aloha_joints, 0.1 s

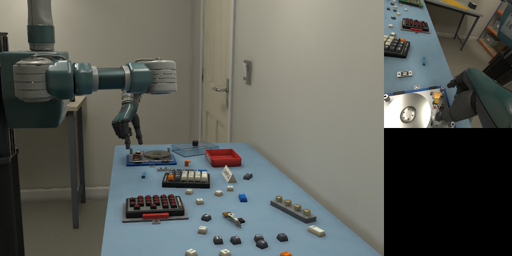R joints 91 -12 -99 95 -69 115 62, 317 107 918, 25 -17 -95, -59 -81 -1, 37, tips 15 13 128, 15 87 128, 6 43 72, -10 41 63, -22 40 56. Torso joints 652. Base. Camera 297 -1285 1246, 15 97 -20, 99 -15 1
[1.583, -0.212, -1.732, 1.655, -1.203, 2.007, 1.080, 0.39, 0.015, 0.013, 0.128, 0.015, 0.087, 0.128, 0.006, 0.043, 0.072, -0.010, 0.041, 0.063, -0.022, 0.040, 0.056, 0.652, 0.000, 0.000, 0.000]

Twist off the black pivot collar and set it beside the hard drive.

[1.583, -0.212, -1.732, 1.656, -1.203, 2.007, 1.080, 0.73, 0.015, -0.012, 0.124, 0.015, 0.105, 0.124, 0.006, 0.044, 0.074, -0.010, 0.040, 0.064, -0.021, 0.039, 0.059, 0.652, 0.000, 0.000, 0.000]
